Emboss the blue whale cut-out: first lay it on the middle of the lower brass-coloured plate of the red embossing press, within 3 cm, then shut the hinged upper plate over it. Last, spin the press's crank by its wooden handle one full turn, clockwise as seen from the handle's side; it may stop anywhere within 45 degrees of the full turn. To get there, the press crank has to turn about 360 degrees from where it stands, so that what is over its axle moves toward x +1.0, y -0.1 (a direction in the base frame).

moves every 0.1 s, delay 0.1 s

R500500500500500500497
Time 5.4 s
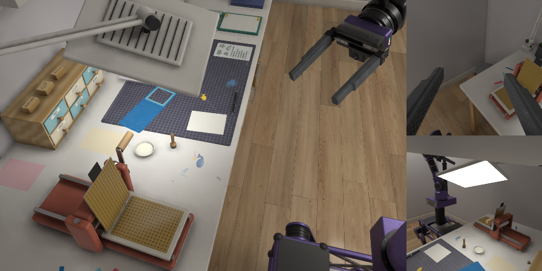C548 R546592359430540441439510579080e653567335

R492514506508499499500e494498504
R479536516520498498494e486497511
R470553524529496497500e480496515
R468561528535494497496e477496516
R470561530537492496500e475496516
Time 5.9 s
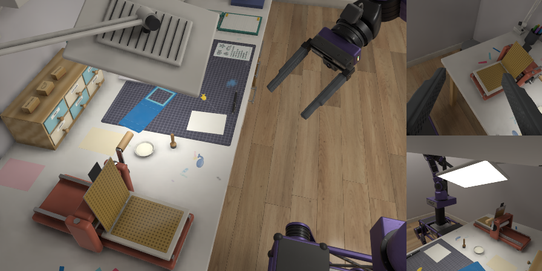C548 R537609367434559454435487575070e647566339

R474559531536490495497e471495511
R479555531535487494500e462493499
R483552530534485493497e452492486
R488542525528486494500
R493528517519490495500e451496466
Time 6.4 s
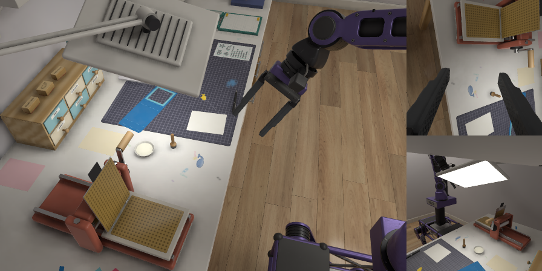C548 R524639382448584487419455537064e628563341

R497518513514493496500e448500458
R496516512513493496500e456503467
R496517512512493496500
R496519513513491496497
R494526518519485493500
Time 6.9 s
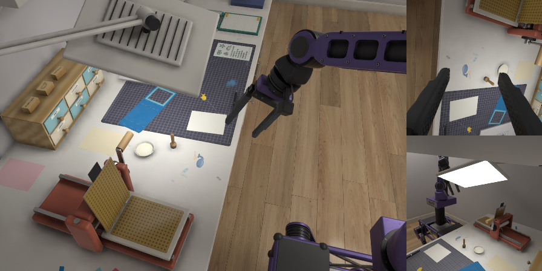C548 R522650389455589502412455512064e605563325

R493533523525479490497
R493534523526477488500
R494532522526476488497
R493530520525475487500
R493528519523474486497
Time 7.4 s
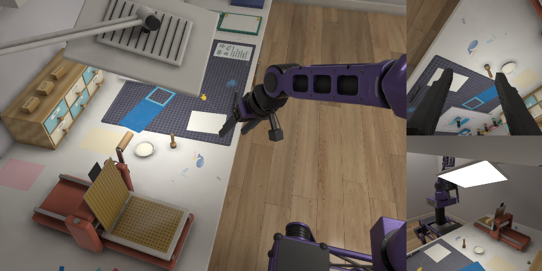C548 R518667401466590528411479459055e587568321

R492527517522473486500
R493526515522473486500
R492525512521473485500
R491525509520472485495
R490525507519472485500
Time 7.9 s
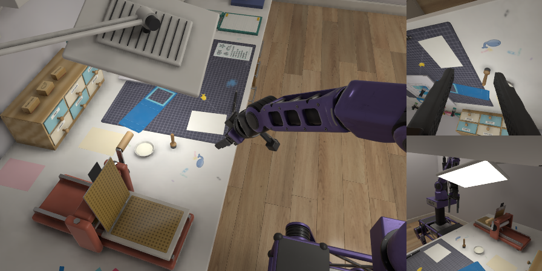C548 R513682409470583548444526421047e575575323

R490525505518472484497
R490527502517471484500
R491527500517471484500
R491527498516471484500
R490527495515471485495
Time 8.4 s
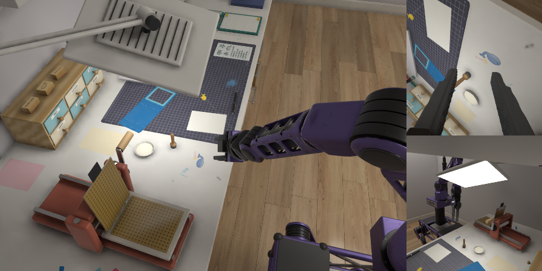C548 R508696411465574557504562422044e564582326

R492526497514474486500
R493521496511479488500
R496511497506488494500
hold
R500500500500500500500
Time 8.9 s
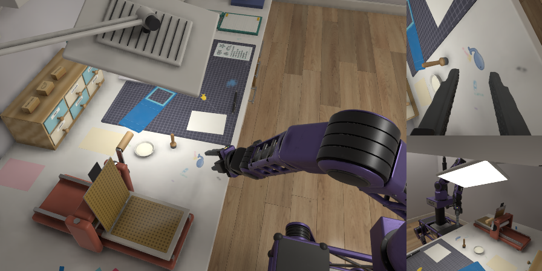C548 R504707409458571557542571443039e555591326

hold
R499500502
R497502506
R493505511
R489508517
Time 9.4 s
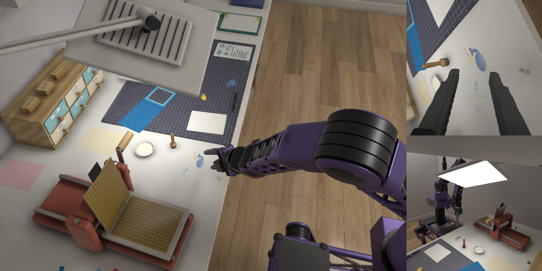C548 R503707411458571557542571443039e554592327

R486510521
R485511523
R485510521
R488510517
R491509512
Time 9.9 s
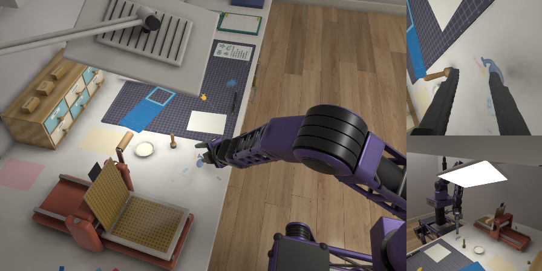C548 R496713422458571557542571443039e549599336

R494506508
R497504505
hold
R500501500
hold
hold
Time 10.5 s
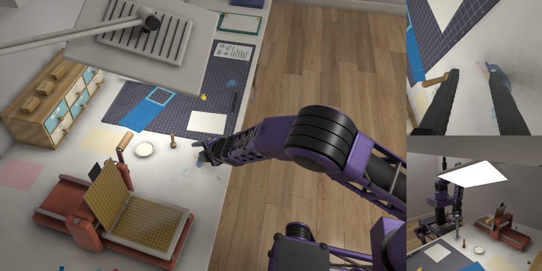C548 R493715425458571557542571443039e547603340

hold
R500503500
R500505500
R500506500
R500505500
R500500500
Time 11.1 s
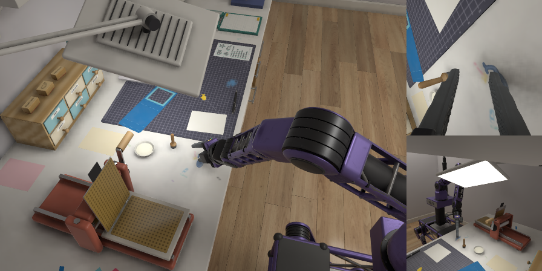C548 R493717425458571557542571443038e547604340

hold
hold
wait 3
R500502500
R501503500500499500500
R505503497500492500500
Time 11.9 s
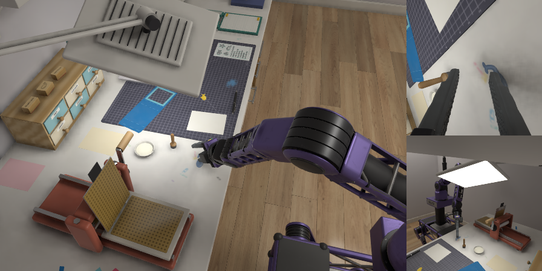C548 R493717425458571557542571443039e547604340

R511503494500485500500
R515503493500482499500
R514503492500480499500
R514502491499480500500
R516503491499480499500
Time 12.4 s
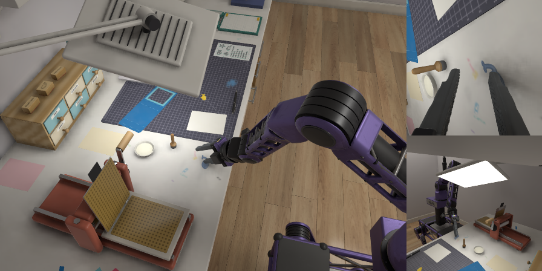C548 R498717422444570545555571456038e554598352

R515503491500480499500
R515502491499480500500
R516502490499480500500
R516502491500481499500
R516502491500481499500
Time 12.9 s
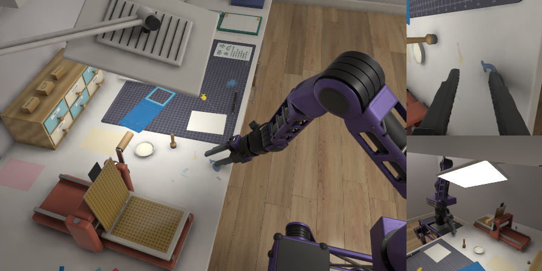C548 R506717418432570522567571478038e564595366

R516502491499480500500
R516502491499480500500
R516502492500482499500
R511502495500489499500
hold
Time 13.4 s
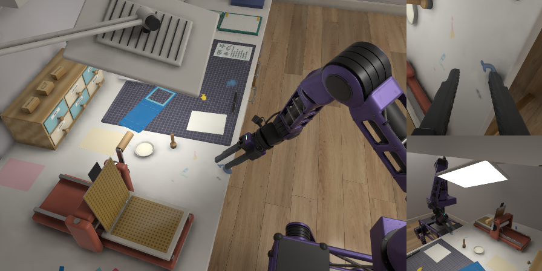C548 R514717414429570497570571503038e569596374

hold
R500499500
R500497499500500500500
R502492499500501504500
R505489498500503508500
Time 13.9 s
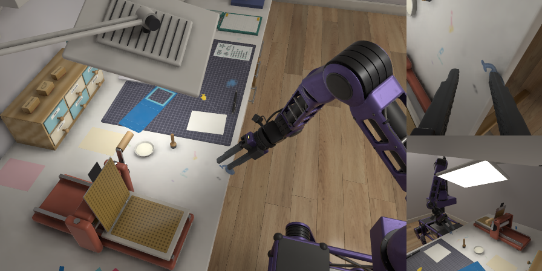C548 R515717413429570495570571505039e570596374

R510492495500505512500
R515495492500507515500
R518497491500508515500
R518498492500508515500
R513502495501508515500
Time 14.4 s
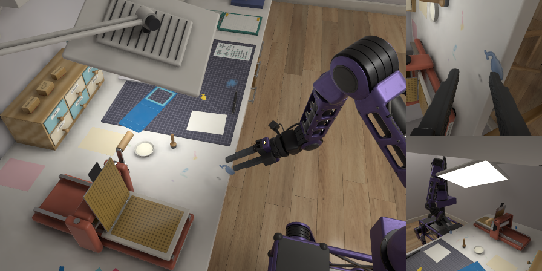C548 R521713410415553503553585499039e575596379

R509507498502508515500
R505511499502508515500
R503512500502509514500
R498511501503508514500
R494508502503506512500
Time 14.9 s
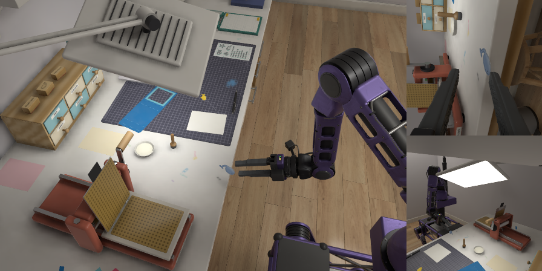C548 R526717408406528518527596495039e575612392

R493504503502503508500
R493501502501501505500
R495500501
hold
hold
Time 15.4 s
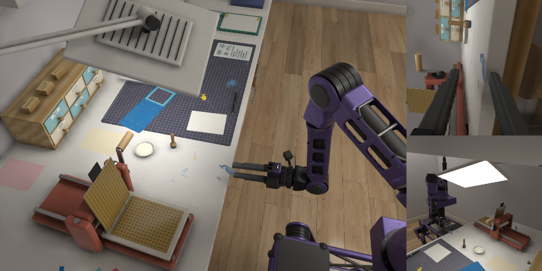C548 R523719409404514524513599497039e574623397

hold
R499500500
R496500501
R494500501
R494500501
R495500502
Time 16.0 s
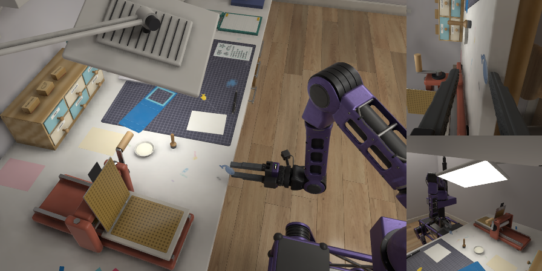C548 R521719410404514524514599497039e573623396

R495500502
R500500500
hold
hold
hold
hold
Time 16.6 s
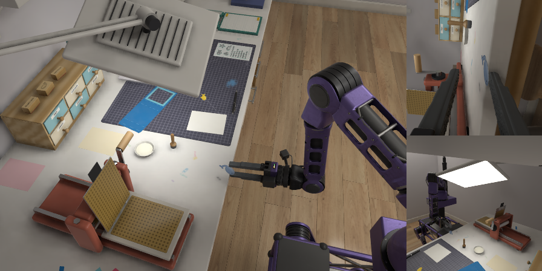C548 R520719410404514524514599497039e573623396

hold
R501500500
R502500500500500500460
hold
hold
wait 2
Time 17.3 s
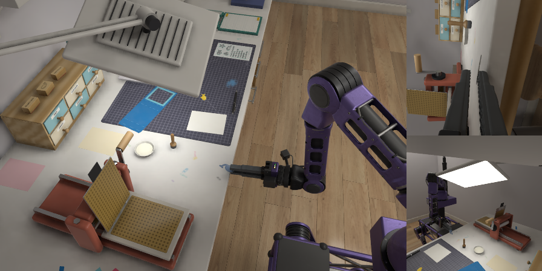C548 R521719410404514524514599497002e573623396

hold
R500499500
R501495499
R502490499
R503485499499500498500
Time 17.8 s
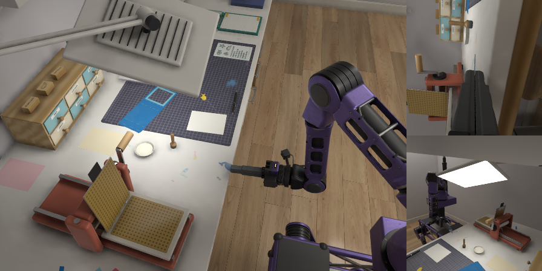C548 R521718409404514524514599496000e573622396

R503483499499500495500
R502488499
hold
hold
hold
R492493498499500498500
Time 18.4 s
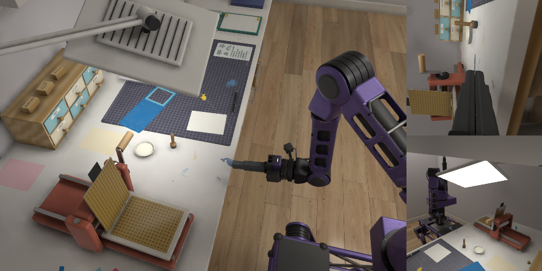C548 R522712409405519524518598496000e575613392

R483485494498501495500
R476478487498502492500
R472475481497503490500
R472477471496503488500
R475481465496503488500
